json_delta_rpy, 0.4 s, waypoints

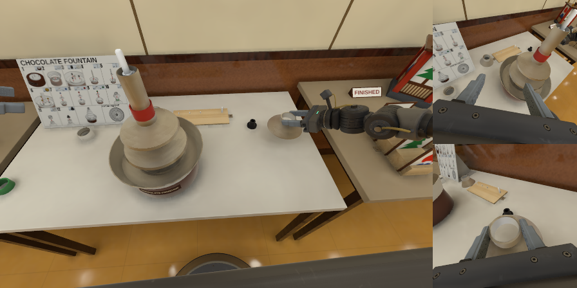R 623 -342 142, 61 62 -49, 72 -70 0, 56. L 490 408 389, 55 -61 -57, -74 -67 0, 73. Base. Camera 125 -7 641, 62 -6 -78, -9 -100 0

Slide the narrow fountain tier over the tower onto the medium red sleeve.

{"right": {"position": {"x": -22.0, "y": 101.7, "z": 118.5}, "rotation": {"roll": 0.3, "pitch": 0.0, "yaw": 10.5}, "grip": 0.42}, "left": {"position": {"x": 0.3, "y": -0.1, "z": 0.2}}, "base": {"forward": -0.1, "left": 0.0, "turn_left": 0.0}}
